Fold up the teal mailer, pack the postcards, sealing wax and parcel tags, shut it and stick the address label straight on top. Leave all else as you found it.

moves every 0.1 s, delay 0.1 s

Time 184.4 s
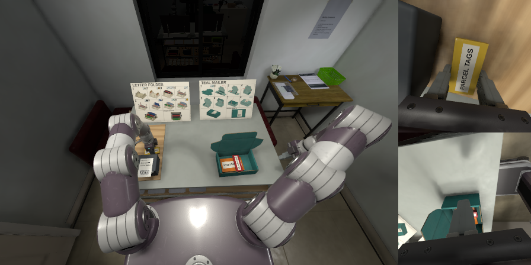C553 R613678343470595513507516402000e598570307 L424713372500600500479500598048e434600333

L500453498
L500446499
L503448497499499499500
L518465490499494499500
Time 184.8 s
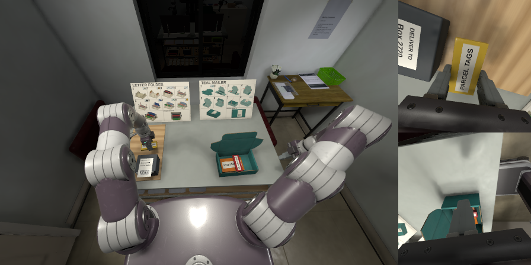C553 R613678343470595513507516402000e598570307 L425694372500600500478500598048e435585329

L535484482499488499500
L546495477499485500500
L549499475499485500500
L549501475500485499500
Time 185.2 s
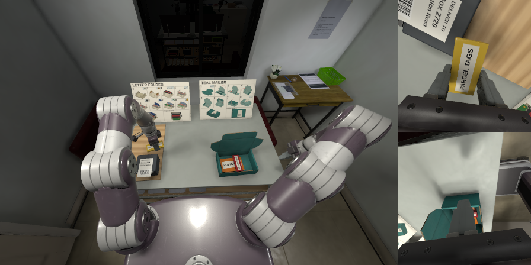C553 R613678343470595513507516402000e598570307 L439687365500600499462501592048e443574324

L549502474500484499500
L549502474500484499500
L549502475499484499500
L550501475499484498500
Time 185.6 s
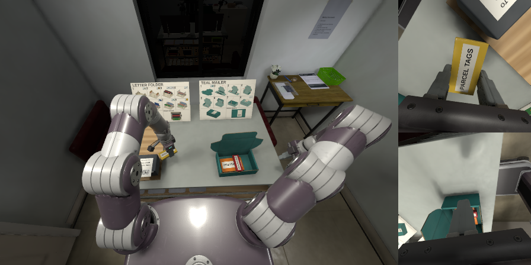C553 R613678343470595513507516402000e598570307 L460688354500600500442500581048e455570321

L549501475500484498500
L549502475500484499500
L549502475500484499500
L551502478500484499500
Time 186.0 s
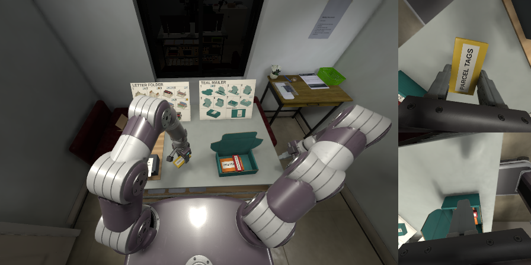C553 R613678343470595513507516402000e598570307 L481689344500600500424500565048e469568317

L552503483499483499500
L553504489499482498500
L554505494500481498500
L554506501500480499500
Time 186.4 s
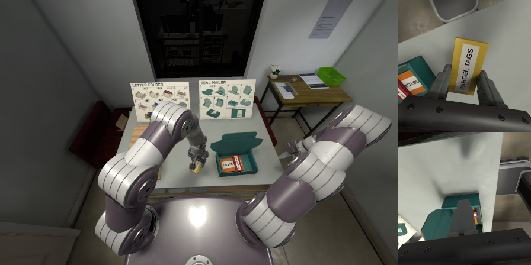C553 R613678343470595513507516402000e597570307 L502691339500600500410501544048e483570312

L553506506500480499500
L553507511500480498500
L552507515500481498500
L550507517500481498500
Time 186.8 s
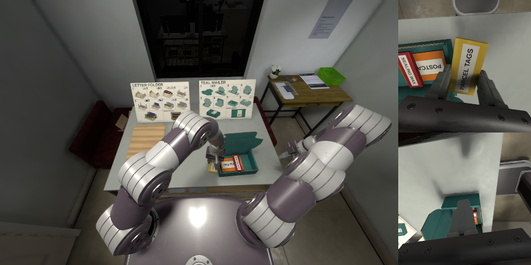C553 R613678343470595513507516402000e597570307 L525694342501600499401501516048e495578311

L548507516501481499500
L538506512501485499500
L525503508501490499500
L513501503
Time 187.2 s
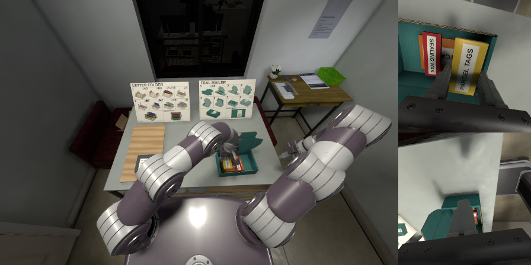C553 R613678343470595513507516402000e597570307 L542697348501600500400501493048e504591312

hold
hold
hold
L499506503500499499500
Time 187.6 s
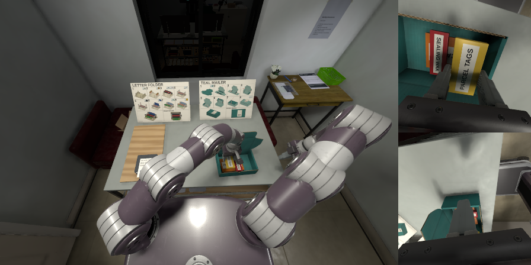C553 R613678343470595513507516402000e597570307 L545697349501600500400501490048e506593312

L498514506
L498527504
L499536501
L499532499
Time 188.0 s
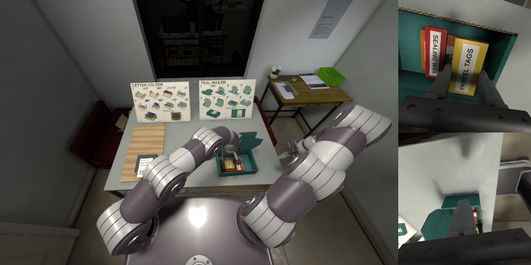C553 R613678343470595513507516402000e597570307 L544706351502600500401502489048e506599314

L499520499
L499510499
L499505499
L499502499
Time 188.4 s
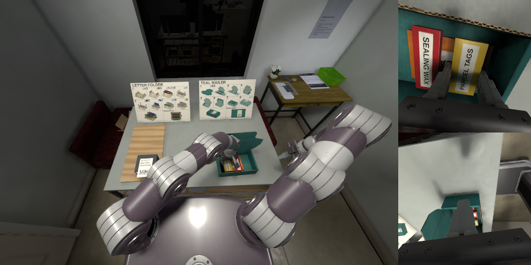C553 R613678343470595513507516402000e597570307 L544714351502600500401502489048e507608315

L499500499500500500511
hold
hold
hold
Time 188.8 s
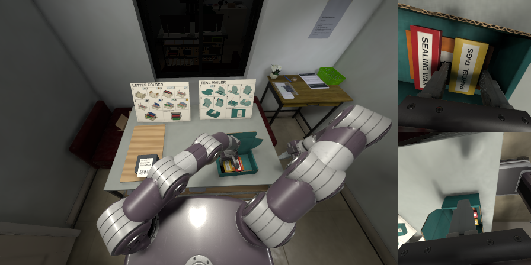C553 R613678343470595513507516402000e597570307 L544714351502600500401502489059e507609315

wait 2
L499491499
L499481498
L499467495
L499456492
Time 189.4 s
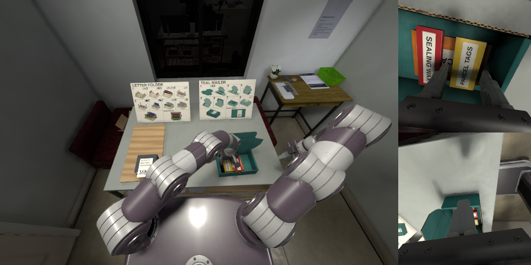C553 R613678343470595513507516402000e597570307 L544709350502600500401502489059e507605315

L494456491502504499500
L488461491504509497500
L482473493506513496500
L479483496507515495500
